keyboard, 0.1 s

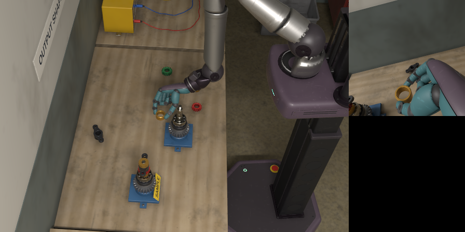R -19 1328 1060, -36 67 -65, -88 -1 48, 17, tips 15 23 124, 15 66 125, 7 45 63, -10 43 56, -22 41 51. Base. Camera 1536, 2 78 62, 100 -2 0

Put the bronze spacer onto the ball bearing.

> d14 r2 w11 e1 x15
